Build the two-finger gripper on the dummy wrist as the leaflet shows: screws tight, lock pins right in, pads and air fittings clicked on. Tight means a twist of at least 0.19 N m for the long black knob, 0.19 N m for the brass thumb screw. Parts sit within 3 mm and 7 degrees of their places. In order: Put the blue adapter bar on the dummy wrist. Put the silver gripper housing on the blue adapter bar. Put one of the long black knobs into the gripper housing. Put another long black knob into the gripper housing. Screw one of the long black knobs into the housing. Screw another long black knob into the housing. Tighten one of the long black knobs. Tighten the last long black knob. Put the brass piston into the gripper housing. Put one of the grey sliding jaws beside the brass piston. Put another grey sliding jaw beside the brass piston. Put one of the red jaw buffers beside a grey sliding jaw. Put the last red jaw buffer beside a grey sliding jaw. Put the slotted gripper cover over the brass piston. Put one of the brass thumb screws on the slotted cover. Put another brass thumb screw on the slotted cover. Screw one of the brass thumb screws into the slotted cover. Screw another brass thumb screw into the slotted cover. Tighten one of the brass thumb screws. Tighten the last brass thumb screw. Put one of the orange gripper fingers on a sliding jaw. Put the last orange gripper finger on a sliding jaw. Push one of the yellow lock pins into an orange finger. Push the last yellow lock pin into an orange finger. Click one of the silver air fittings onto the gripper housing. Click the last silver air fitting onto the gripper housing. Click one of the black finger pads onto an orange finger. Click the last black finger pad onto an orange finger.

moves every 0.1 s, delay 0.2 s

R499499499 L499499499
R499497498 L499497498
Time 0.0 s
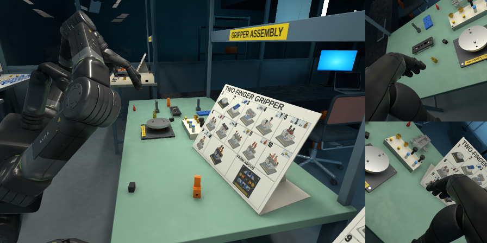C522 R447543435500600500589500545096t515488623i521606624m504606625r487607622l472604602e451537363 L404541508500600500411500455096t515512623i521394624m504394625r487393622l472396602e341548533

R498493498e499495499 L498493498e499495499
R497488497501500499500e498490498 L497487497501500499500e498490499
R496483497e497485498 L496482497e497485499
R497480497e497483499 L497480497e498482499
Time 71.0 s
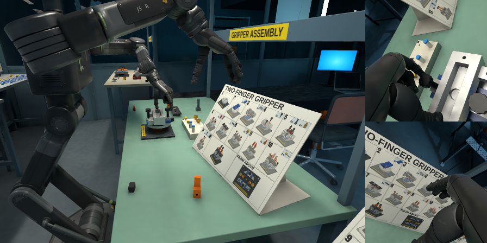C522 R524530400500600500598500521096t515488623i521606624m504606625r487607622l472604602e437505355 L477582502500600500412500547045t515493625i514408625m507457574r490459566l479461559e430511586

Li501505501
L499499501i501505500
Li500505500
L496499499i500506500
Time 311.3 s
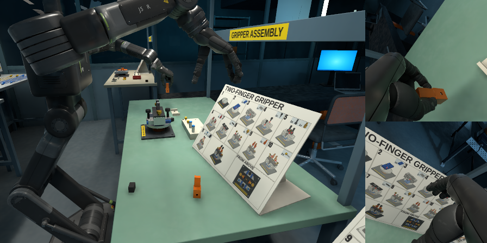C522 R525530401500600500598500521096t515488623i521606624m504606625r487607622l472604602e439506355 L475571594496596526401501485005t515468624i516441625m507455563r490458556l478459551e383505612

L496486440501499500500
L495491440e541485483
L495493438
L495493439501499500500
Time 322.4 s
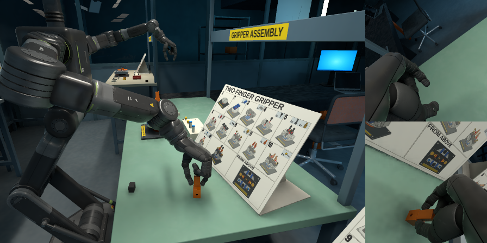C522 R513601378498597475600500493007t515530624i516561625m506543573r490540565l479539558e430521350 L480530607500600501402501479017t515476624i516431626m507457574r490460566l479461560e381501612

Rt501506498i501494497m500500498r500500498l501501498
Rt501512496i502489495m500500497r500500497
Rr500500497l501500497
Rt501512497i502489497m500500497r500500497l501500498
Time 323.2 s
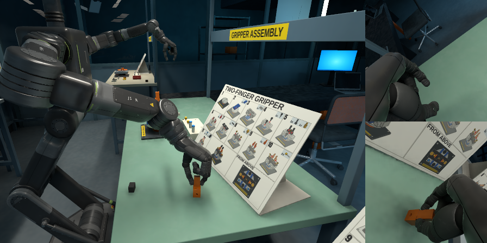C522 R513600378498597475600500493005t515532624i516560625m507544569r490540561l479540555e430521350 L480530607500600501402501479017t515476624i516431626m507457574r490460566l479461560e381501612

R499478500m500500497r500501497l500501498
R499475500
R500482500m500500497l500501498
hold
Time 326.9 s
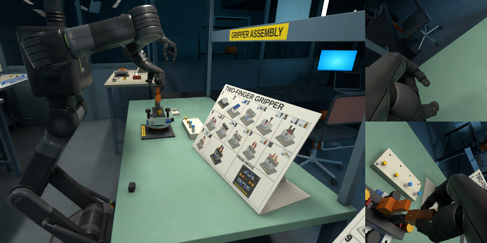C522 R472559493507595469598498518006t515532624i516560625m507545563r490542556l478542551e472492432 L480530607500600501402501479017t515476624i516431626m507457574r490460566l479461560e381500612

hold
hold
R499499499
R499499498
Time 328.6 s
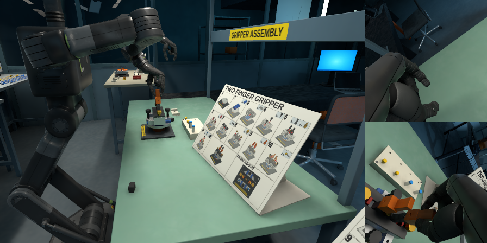C522 R472561493507594468599498516006t515532624i516560625m507545563r490542556l478542551e472494433 L480530607500600501402501479017t515476624i516431626m507457574r490460566l479461560e381500612

R499502499
R499505499499500499500
R499507499
R499507499
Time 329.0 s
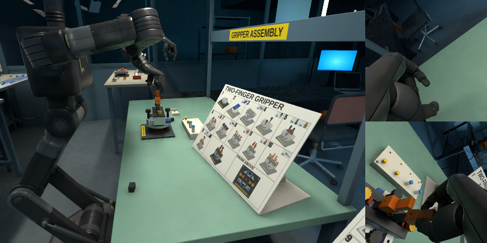C522 R472562493508594468599497516006t515532624i516560625m507545563r490542556l478542551e472494433 L480530607500600501402501479017t515476624i516431626m507457574r490460566l479461560e381500612

R499507499
R499506499
R499504499
R499502499
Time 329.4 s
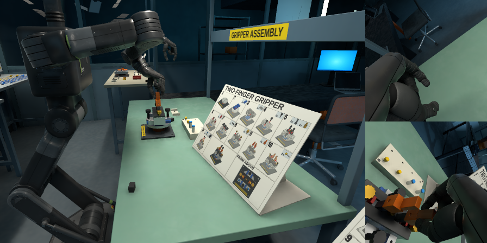C522 R472565493508594467599497516006t515532624i516560625m507545563r490542556l478542551e472496435 L480530607500600501402501479017t515476624i516431626m507457574r490460566l479461560e381500612

hold
R500500498
hold
hold
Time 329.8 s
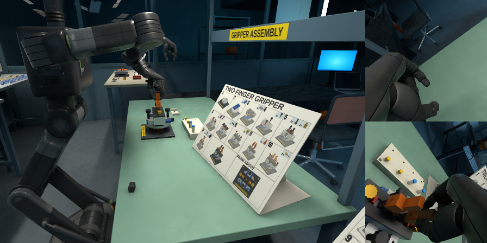C522 R472566493508594467599497516006t515532624i516560625m507545563r490542556l478542551e472497435 L480530607500600501402501479017t515476624i516431626m507457574r490460566l479461560e381500612

Rt502512496r500501500
Rt501506498i500494498
Rt499500500i500499500r500499500
Rt500499500i500501500r500499500
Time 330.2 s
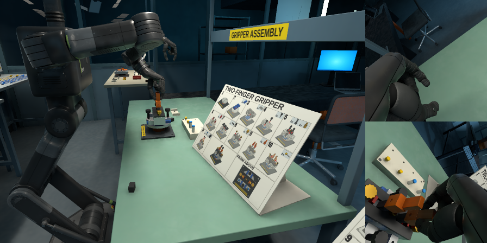C522 R472566493508594467599497516005t515532624i516560625m507545563r490543556l478542551e472497435 L480530607500600501402501479017t515476624i516431626m507457574r490460566l479461560e381500612

Rt500498500i500502500
Rt500498500i500502500
Rt500497500i500503500
R499495499t500496500i500505500m500498503r500500503l500499501
R499488499m500499504r500499504l501497503
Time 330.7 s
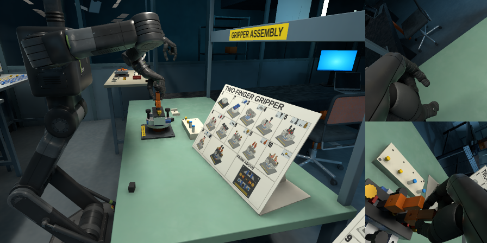C522 R472567493508594467599497516010t515529624i516563625m507545563r490542556l478542551e472497435 L480530607500600501402500479017t515476624i516431626m507457574r490460566l479461560e381500612

R499479499t500497500i499504500m500498507r500497505l501498505
R499474499m500499507r500499506l501499503e496483499
R498473499m499500506l500500502e495478498
R499475499r500501503l500500502e492473500
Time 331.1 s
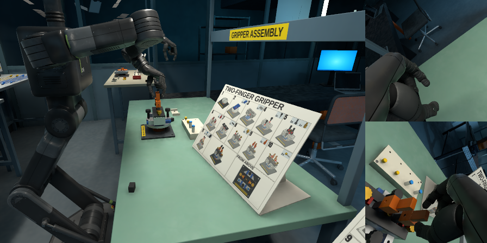C522 R472561493508594467599497516015t515526624i515568625m507543569r490540561l479539555e472495434 L480530607500600501402501479017t515476624i516431626m507457574r490460566l479461560e381500612

R499482499r500500502e493477500
R500490499m500500502
Rr500500501l501500502
hold
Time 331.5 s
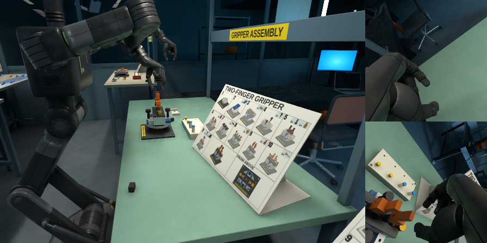C522 R472553493508594467599497516016t515525624i515569625m506543573r490540565l478539557e470485433 L480530607500600501402501479017t515476624i516431626m507457574r490460566l479461560e381500612

hold
Rl500500501
B497505500
B492515500
R497499500 B485526500
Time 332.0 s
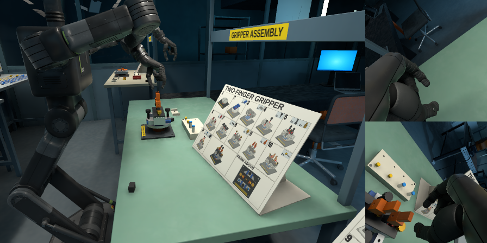C522 R472553493508594467599497516016t515525624i515569625m506543574r490540566l479539559e469484433 L480530607500600501402500479017t515476624i516431626m507457574r490460566l479461560e381500612

B480536500
B476544499
B473550499
B470554499
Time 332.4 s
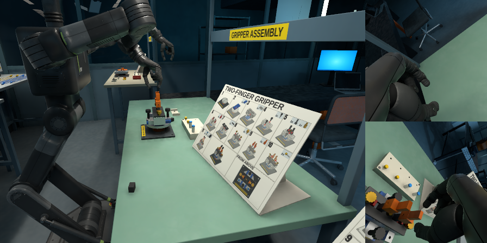C522 R465553500508594467599497516016t515525624i515569625m506543574r490540566l479539560e462484442 L474530614500600501402500479017t515476624i516431626m507457574r490460566l479461560e373500620

B470555500
B470554500
B472551500
B475545499
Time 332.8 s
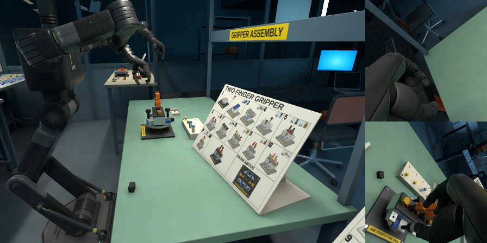C522 R448553520508594467599497516016t515525624i515569625m506543574r490540566l479539560e446485460 L457530634500600501402501479017t515476624i516431626m507457574r490460566l479461560e357500639

B479538499
B484528500
B490518500
hold
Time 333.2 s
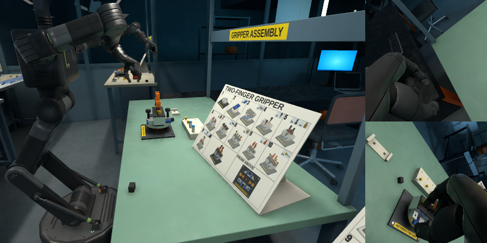C522 R433553536508594467599497516016t515525624i515569625m506543574r490540566l479539560e432485476 L442530651501600500402501479017t515476624i516431626m507457574r490460566l479461560e344500655

hold
hold
hold
hold
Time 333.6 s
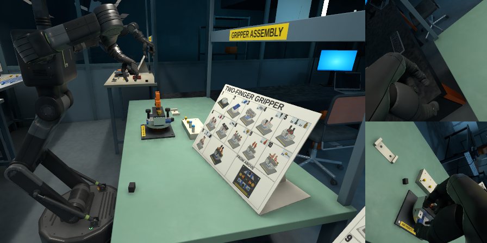C522 R430553540508594467599497516016t515525624i515569625m506543574r490540566l479539560e428485479 L439530654501600501402501479017t515476624i516431626m507457574r490460566l479461560e340500659

hold
hold
hold
hold
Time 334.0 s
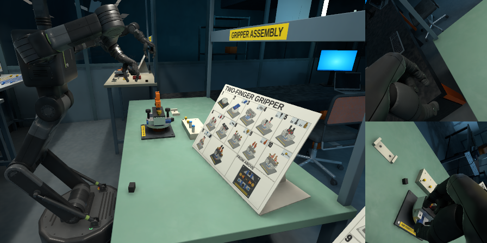C522 R431553540508594467599497516016t515525624i515569625m506543574r490540566l479539560e428485480 L440530654500600501402501479017t515476624i516431626m507457574r490460566l479461560e340500659

R510498495500501500500 L500498498
R520498493500502500500
R533501489501504500500
R542505485502506500500
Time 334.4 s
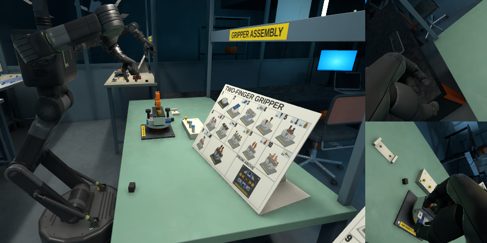C522 R433553539508594467599497515016t515525624i515569625m506543574r490540566l479539560e428485478 L440530654500600501402501479017t515476624i516431626m507457574r490460566l479461560e340500659

R549510482502508501500
R550511482502508500500e503510485 L499499498
R551513483502508500500e503511489
R551513483502508500500e503512492
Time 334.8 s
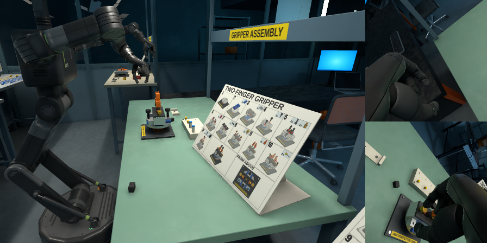C522 R447555535505595468600498508016t515525624i515569625m506543574r490540566l479539560e430488472 L440530654500600501402501479017t515476624i516431626m507457574r490460566l479461560e340500659

R551514482502508500500e504515495
R551514482502508499500e504516499
R551514482502508499500e504517502
R550517483502508500500e503518505
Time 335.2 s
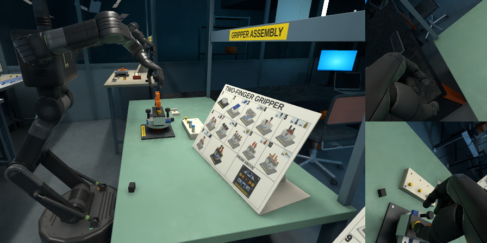C522 R470561528500595470600499495016t515525624i515569625m506543574r490540566l479539560e432494468 L440530654500600501402501479017t515476624i516431626m507457574r490460566l479461560e340500659

R549520484502508500500
R546525485502508499500
R541531486502508499500
R536537488502508499500
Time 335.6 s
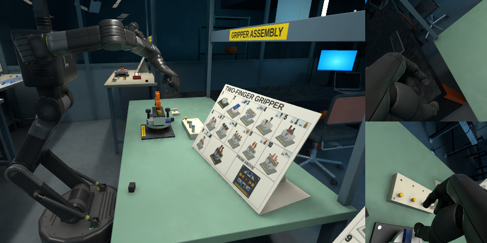C522 R488568523496596472599500485016t515525624i515569625m506543574r490540566l479539560e433500470 L440530654500600501402500479017t515476624i516431626m507457574r490460566l479461560e340500659

R527542490502507499500
R518542493501507499500
R509538496501505499500e496527521
R504531499501503499500e496521518
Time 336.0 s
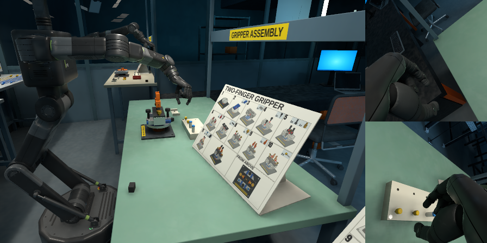C522 R503582518493596474597500474016t515525624i515569625m506543574r490540566l479539560e433512477 L440530654500600501402501479017t515476624i516431626m507457574r490460566l479461560e340500659

R501518500
hold
hold
hold
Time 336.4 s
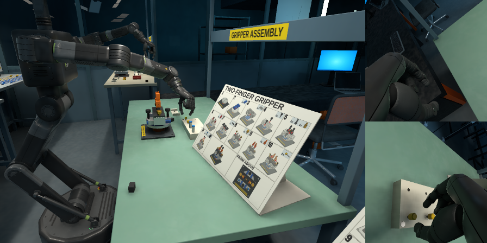C522 R506595517492597476595500469016t515525624i515569625m506543574r490540566l479539560e432521484 L440530654500600501402500479017t515476624i516431626m507457574r490460566l479461560e340500659

hold
R498505500500501500500
R497511501t500501500i500498500
R497513501t500504500i500496500
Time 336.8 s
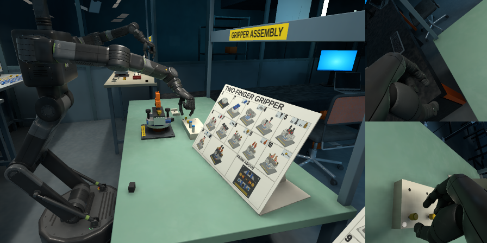C522 R506595518492597476595500469016t515525624i515569625m506543574r490540566l479539560e432522484 L440530654500600501402501479017t515476624i516431626m507457574r490460566l479461560e340500659

R498509499
Ri500496500
Rt500499500i500499500
R499499499t501504499i501495499m500500499r500500499l500500499
